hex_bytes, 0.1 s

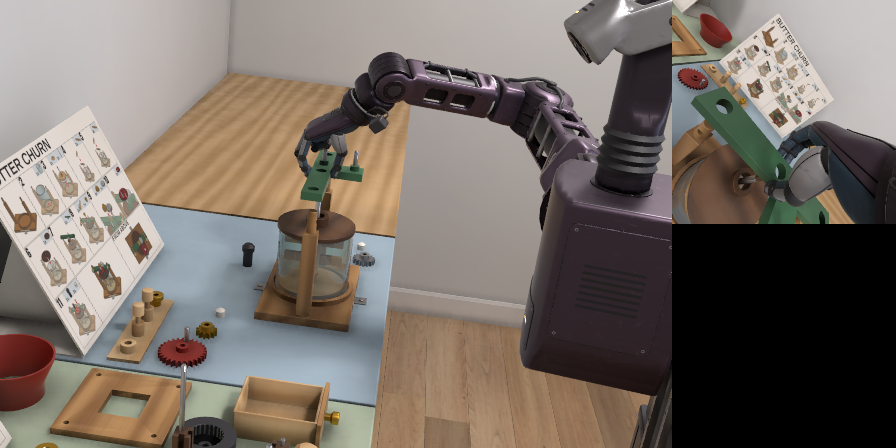R 22 471 1374, 2 98 19, -99 0 10, 28, tips 14 19 105, 20 60 105, 6 60 106, -9 36 47, -18 35 43. Base. Camera 710, 4 38 92, 99 -10 0

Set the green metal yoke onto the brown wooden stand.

8057FB8188087F87FED61800800800800800800800800800800800800800800800800800800
